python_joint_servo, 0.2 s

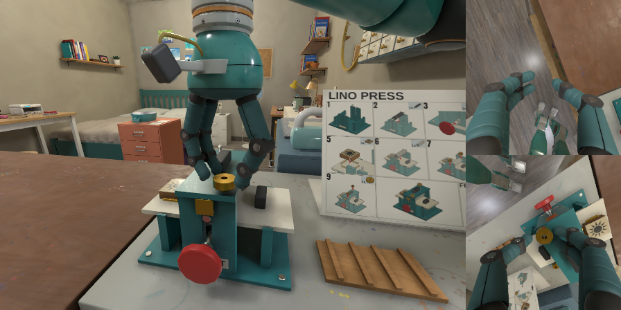R joints 80 59 -56 120 -90 98 -123, 389 -155 172, 0 0 -100, 94 34 0, 34, tips 0 -26 146, 12 25 147, -12 25 147. L joints 68 76 -41 132 -108 101 1, 425 280 219, 38 17 -91, 41 -91 0, 27, tips 0 22 146, 12 -21 147, -12 -21 147. Torso joints 474. Base. Head -31 19. Camera 188 -47 269, 82 -48 -32, -51 -86 0
right.servo_j([1.388, 1.029, -0.979, 2.091, -1.571, 1.712, -2.152])
right.gripper.move(0.034)
right.move_thumb(0.000, -0.026, 0.146)
right.move_index(0.012, 0.025, 0.147)
right.move_middle(-0.012, 0.025, 0.147)
left.servo_j([1.181, 1.332, -0.717, 2.307, -1.880, 1.761, 0.017])
left.gripper.move(0.027)
left.move_thumb(0.000, 0.022, 0.146)
left.move_index(0.012, -0.021, 0.147)
left.move_middle(-0.012, -0.021, 0.147)
torso.move(0.474)
base.move(0.000, 0.000, 0.000)
head.move(-0.534, 0.326)

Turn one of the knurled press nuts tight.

right.servo_j([1.377, 1.032, -0.979, 2.092, -1.580, 1.706, -2.672])
right.move_thumb(0.000, -0.025, 0.146)
right.move_middle(-0.012, 0.026, 0.146)
left.gripper.move(0.026)
left.move_thumb(0.000, 0.022, 0.145)
left.move_index(0.012, -0.022, 0.147)
left.move_middle(-0.012, -0.021, 0.146)
head.move(-0.532, 0.326)
